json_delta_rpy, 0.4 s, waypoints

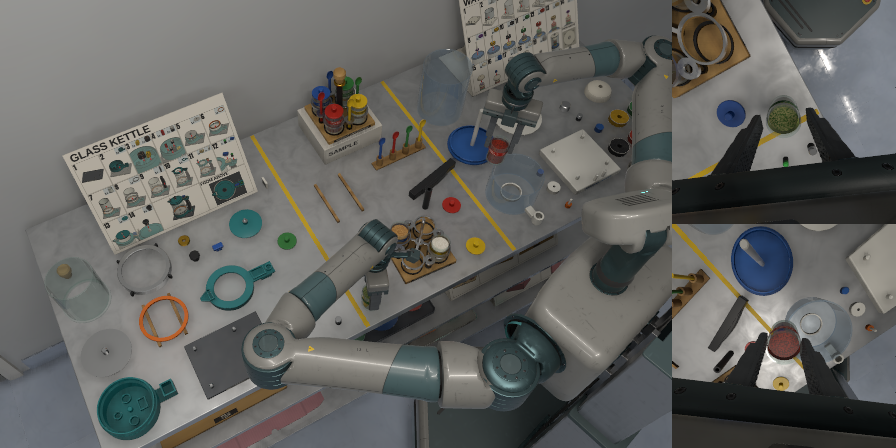R 482 -299 969, 0 1 -100, -89 -46 0, 49. L 446 192 845, -1 0 -100, -81 59 0, 66. Base. Camera 12 711 2291, 38 -35 -86, -68 -73 0

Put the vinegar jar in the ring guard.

{"right": {"position": {"x": -0.3, "y": 0.0, "z": 0.6}, "grip": 0.31}, "left": {"position": {"x": 0.0, "y": 0.2, "z": -7.7}, "rotation": {"roll": -0.1, "pitch": -0.1, "yaw": 0.0}}, "base": {"forward": 0.0, "left": -0.1, "turn_left": 0.0}}
